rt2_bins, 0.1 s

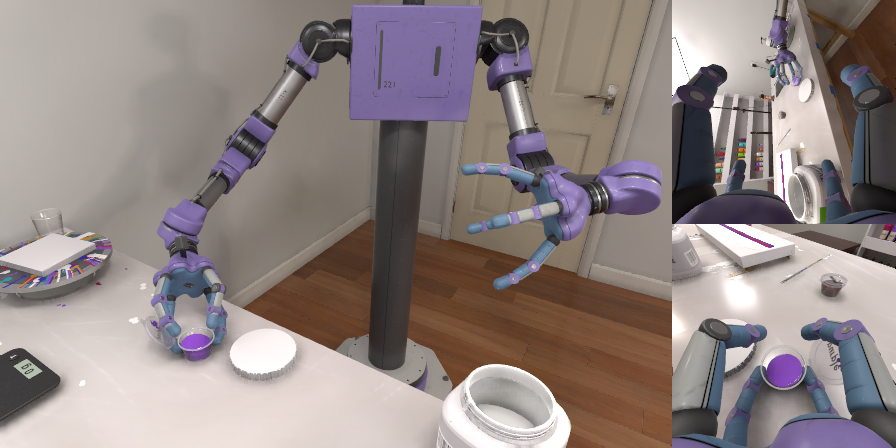R 701 -473 59, 83 33 -45, -4 -77 -63, 80, tips 0 -46 179, 47 0 179, -1 53 181, -54 0 181. L 642 86 276, 5 -96 -28, -87 9 -48, 195, tips 0 110 179, 110 0 179, 0 -111 179, -110 0 179. Camera 1407 -180 637, -90 -2 -43, -2 100 1

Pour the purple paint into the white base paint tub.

0 128 128 128 128 128 128 152 128 128 128 128 128 128 127 127 127 129 129 127 128 128 128 128 128 128 0 128 128 128 128 128 128 128 128 128 128 128 128
